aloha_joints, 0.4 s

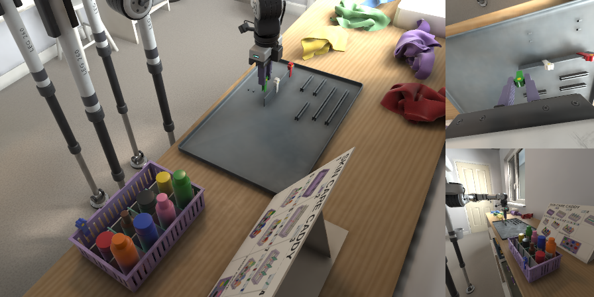R joints -76 93 89 124 87 90 133, 628 98 889, 0 0 -100, 1 100 0, 21. Torso joints 616. Base. Camera 1036 -719 1554, -40 56 -73, 84 54 -5
[-1.330, 1.615, 1.548, 2.162, 1.520, 1.563, 2.315, 0.20, 0.616, 0.000, 0.000, 0.000]

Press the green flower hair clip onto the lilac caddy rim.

[-1.094, 1.658, 1.498, 2.270, 1.452, 1.568, 1.968, 0.00, 0.616, 0.000, 0.000, 0.000]
